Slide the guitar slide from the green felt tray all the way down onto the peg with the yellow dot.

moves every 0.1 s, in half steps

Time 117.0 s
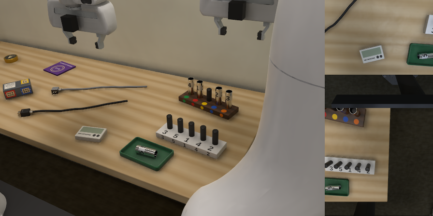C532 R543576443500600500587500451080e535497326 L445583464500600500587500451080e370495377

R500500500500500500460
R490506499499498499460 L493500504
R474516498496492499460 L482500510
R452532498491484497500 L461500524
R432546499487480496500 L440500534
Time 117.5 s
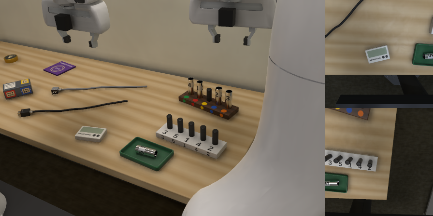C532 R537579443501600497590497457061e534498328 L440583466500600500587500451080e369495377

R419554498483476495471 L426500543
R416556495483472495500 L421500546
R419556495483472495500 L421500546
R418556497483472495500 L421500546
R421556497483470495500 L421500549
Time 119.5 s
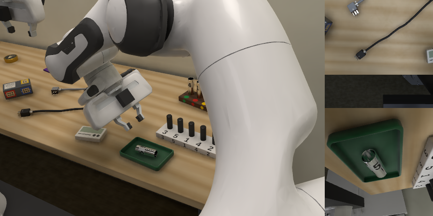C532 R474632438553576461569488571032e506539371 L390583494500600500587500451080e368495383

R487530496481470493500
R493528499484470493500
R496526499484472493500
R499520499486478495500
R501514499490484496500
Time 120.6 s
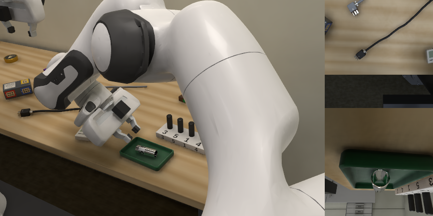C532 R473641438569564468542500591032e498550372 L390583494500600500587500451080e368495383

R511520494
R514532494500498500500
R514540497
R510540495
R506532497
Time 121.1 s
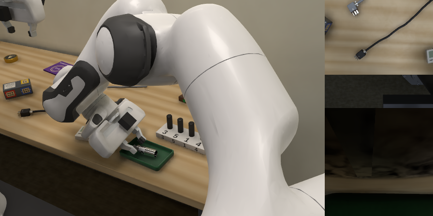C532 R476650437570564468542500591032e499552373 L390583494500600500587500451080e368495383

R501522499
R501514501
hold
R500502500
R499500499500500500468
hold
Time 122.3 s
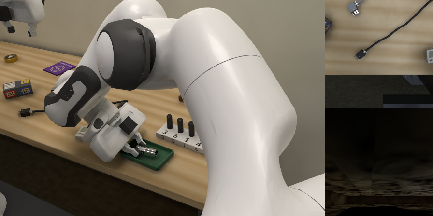C532 R476653436570564468542500591021e499554374 L390583494500600500587500451080e368495383

R501484501503500503500
R503466503506502506500
R507446513512506514500
R516436518516508521500
R525432526520510525500
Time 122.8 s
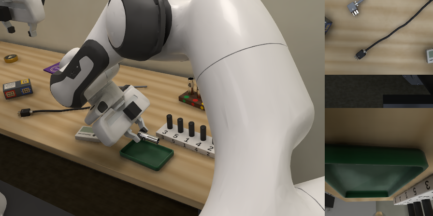C532 R479641439560575473546496589021e505541371 L390583494500600500587500451080e368495383

R528440532522510526500
R536448540522512526500
R542452546523512528500
R548456551523510528500
R551462554523510525500
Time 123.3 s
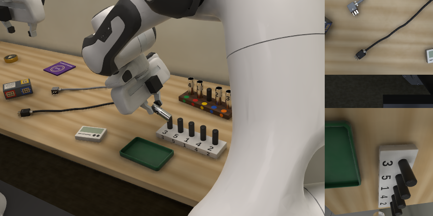C532 R490627452537592486556490582021e519525365 L390583494500600500587500451080e368495383

R555468558523510525500
R557472562523510528500
R560474565523510528500
R561480563523510525500
R561484563523510525500
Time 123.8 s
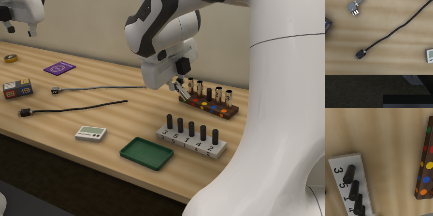C532 R506620469513599504567488574021e531520363 L390583494500600500587500451080e368495383

R560488562525510526500
R558492561525510526500
R554496559525510526500
R551502557525510526500
R550506552523510528500
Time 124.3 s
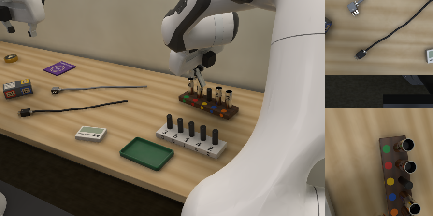C532 R520618485490596526576491564021e543524365 L390583494500600500587500451080e368495383

R542506548525510526500
R538510544525510526500
R531514535523510525500
R526516528523510525500
R515516519522508523500
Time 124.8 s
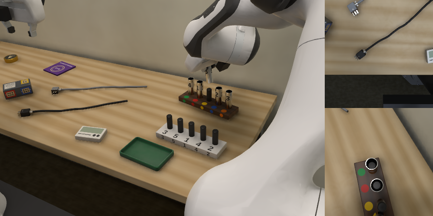C532 R529621495472583547583497555021e556532368 L390583494500600500587500451080e368495383

R509516511518508519500
R504512507512506514500
R500506503506502508500
R500504500503500503500
hold
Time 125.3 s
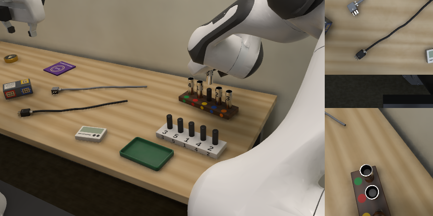C532 R530623497466577554585500552021e562537369 L390583494500600500587500451080e368495383

hold
hold
R499508501
R499518501
R500522500
R500518500
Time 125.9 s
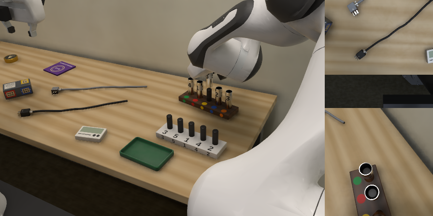C532 R530626497466577554585500552021e562539370 L390583494500600500587500451080e368495383

R500514500
R500512500
R501512501
R500514500
R500518500
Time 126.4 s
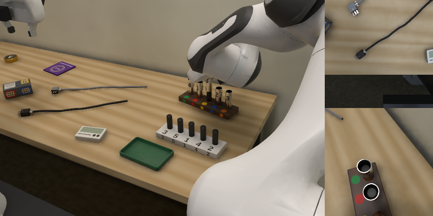C532 R530630497466577554585500552021e562542371 L390583495500600500587500451080e368495383

R500520500
R500524500
R501526499
R500526500
R500520500
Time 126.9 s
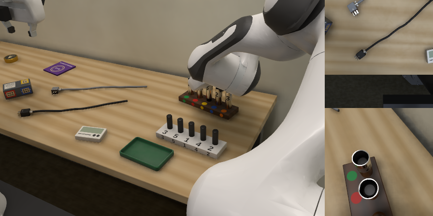C532 R530637497466577554585500552021e563546373 L390583494500600500587500451080e368495383

R500514500
R500510500
R499508501
R500506500
hold
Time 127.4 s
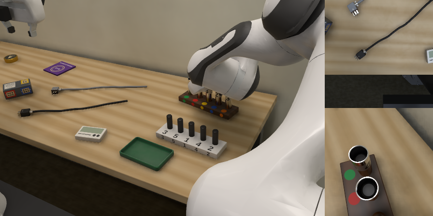C532 R530640497466577555585500552021e563548374 L390583494500600500587500451080e368495383

hold
hold
R499502499500500500521
hold
hold
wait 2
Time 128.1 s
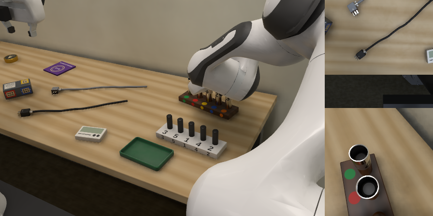C532 R530640497466577555585500552040e563548374 L390583494500600500587500451080e368495383

hold
hold
R500488500
R501474499
R506450494
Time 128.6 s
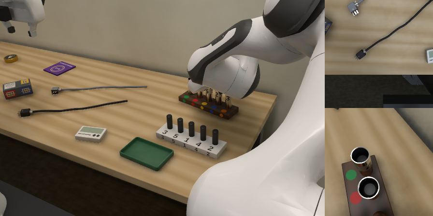C532 R530637497466577555585500552042e563546373 L390583494500600500587500451080e368495383

R510434487
R514426480
R515430476
R512448478
R509468484
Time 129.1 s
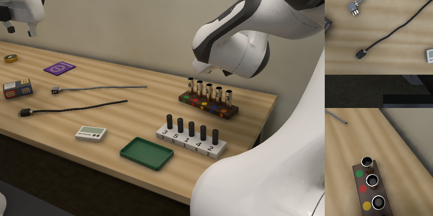C532 R533619492467576555585500552042e565533364 L390583494500600500587500451080e368495383

R504486493
hold
hold
R501502499
hold
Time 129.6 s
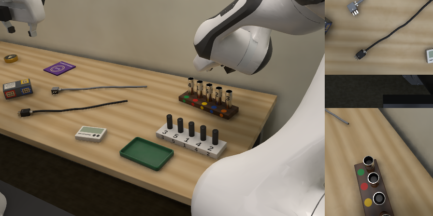C532 R534617490466577555585500552042e566531363 L390583494500600500587500451080e368495383

hold
hold
hold
hold
hold
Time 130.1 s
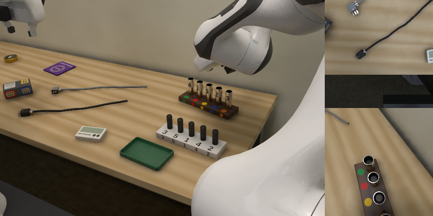C532 R534617490466577555585500552042e566531363 L390583494500600500587500451080e368495383

hold
hold
hold
hold
hold
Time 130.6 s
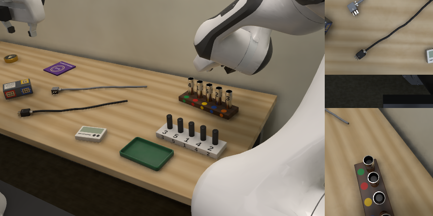C532 R534617490466577555585500552042e566531363 L390583494500600500587500451080e368495383

done
